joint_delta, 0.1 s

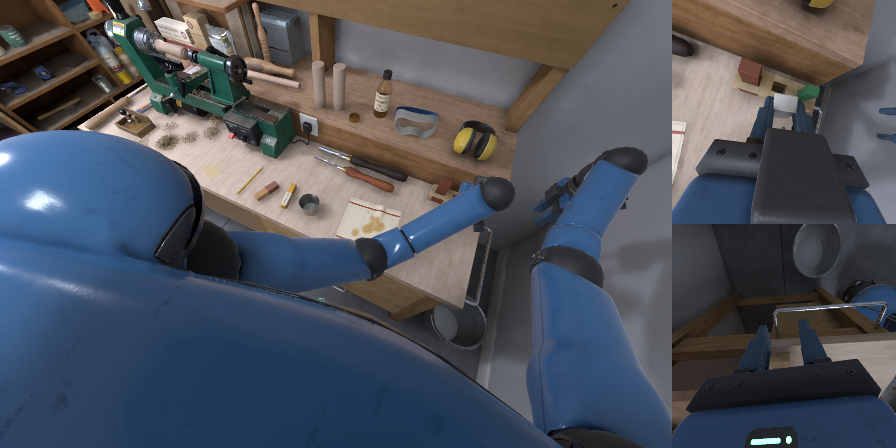R joints 14 56 47 0 -103 -111, 700 -374 299, 0 1 -100, -99 -12 0, 41. L joints -40 40 73 -24 -80 47, 659 -153 324, 65 -2 -76, 13 -98 13, 29. Torso joints 630. Base. Camera 88 29 902, 43 22 -88, 46 -89 0

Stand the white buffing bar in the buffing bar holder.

R500500499500500500500 L500508471471535449471 B500500500
